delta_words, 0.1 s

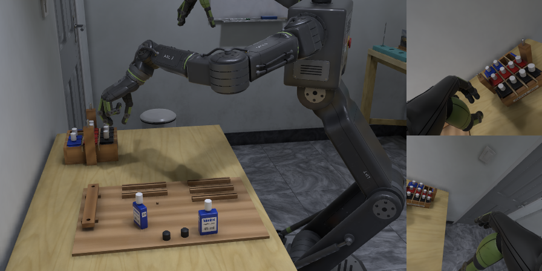R -23 226 1587, 0 100 0, -93 0 36, 96, tips 15 -12 123, 21 106 124, 4 106 125, -13 107 122, -28 104 102. L -252 458 1267, -2 100 0, 98 2 17, 24, tips 15 -27 124, 24 -67 125, 6 -66 125, -10 -40 66, -21 -39 59. Base. Camera 611, 0 37 93, 100 0 0

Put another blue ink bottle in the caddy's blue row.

R right 0t500500500 L right 32 down 3 near 44 cw 2 open 1t500500500i500500500m500500500r500500500l500500501 B500500500
